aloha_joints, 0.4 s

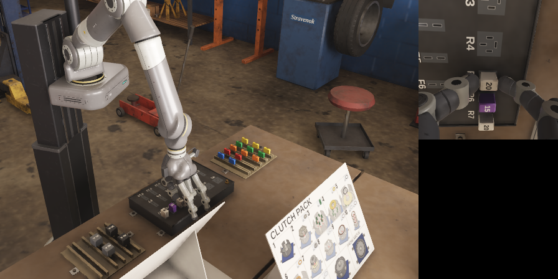R joints 32 46 3 111 -12 23 -4, 506 -252 71, 5 -3 -100, 89 -44 6, 22, tips 0 -23 175, 30 95 176, 0 22 177, -30 95 176. Torso joints 908. Base. Camera 878 -1318 983, -21 83 -52, 97 26 2
[0.565, 0.805, 0.058, 1.936, -0.211, 0.400, -0.065, 0.14, 0.000, -0.023, 0.175, 0.030, 0.095, 0.176, 0.000, 0.022, 0.177, -0.030, 0.095, 0.176, 0.908, 0.000, 0.000, 0.000]

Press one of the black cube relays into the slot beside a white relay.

[0.626, 0.724, 0.075, 1.956, -0.226, 0.472, -0.134, 0.18, 0.000, -0.027, 0.175, 0.030, 0.104, 0.172, 0.000, 0.025, 0.177, -0.030, 0.104, 0.172, 0.908, 0.000, 0.000, 0.000]
